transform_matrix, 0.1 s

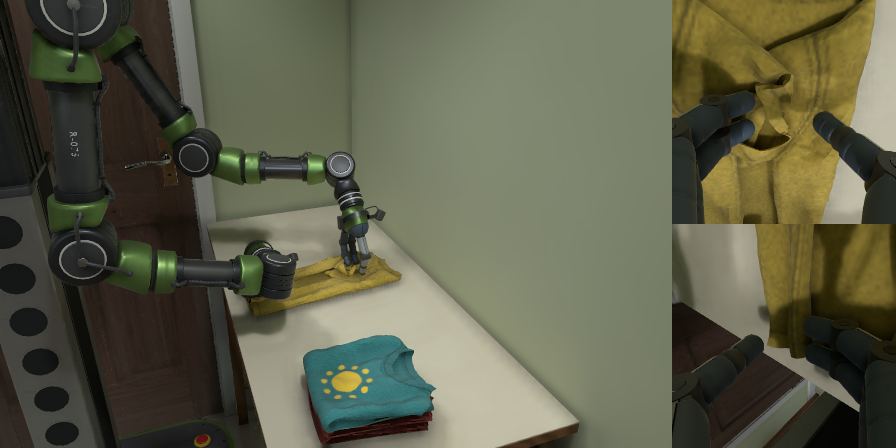R 328 -2 42, -4 70 -71, 4 -71 -70, 30, tips 0 -24 146, 12 23 147, -12 23 147. L 581 -27 43, 3 -5 -100, 7 -100 6, 43, tips 0 31 146, 12 -30 147, -12 -29 147. Base. Camera 168 -1101 649, 29 87 -40, 94 -33 -2
right matrix: 0.998 0.045 -0.044 0.328 0.062 -0.709 0.702 -0.002 0.000 -0.704 -0.711 0.042; gripper: 0.030; thumb: 0.000 -0.024 0.146; index: 0.012 0.023 0.147; middle: -0.012 0.023 0.147
left matrix: 0.997 0.066 0.026 0.581 0.067 -0.996 -0.053 -0.027 0.023 0.055 -0.998 0.043; gripper: 0.043; thumb: 0.000 0.031 0.146; index: 0.012 -0.030 0.147; middle: -0.012 -0.029 0.147
base: 0.000 0.000 0.000

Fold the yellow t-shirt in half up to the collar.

right matrix: 0.998 0.050 -0.038 0.330 0.063 -0.741 0.669 -0.013 0.005 -0.670 -0.743 0.048; index: 0.012 0.022 0.146; middle: -0.012 0.024 0.147
left matrix: 0.998 0.067 0.019 0.581 0.068 -0.994 -0.087 -0.032 0.013 0.088 -0.996 0.042; gripper: 0.047; thumb: 0.000 0.032 0.146; index: 0.012 -0.031 0.147; middle: -0.012 -0.031 0.147
